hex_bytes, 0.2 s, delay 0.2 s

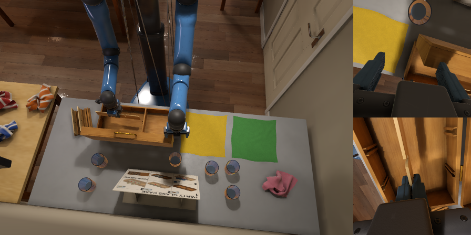R -358 1309 569, 0 100 0, -13 0 -99, 7. L 0 1150 388, 0 100 0, -100 0 -1, 94. Base. Camera 2255, 0 92 39, 100 0 0

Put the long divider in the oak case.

81C8148397F78007E9FFF800800800800800800000800800800
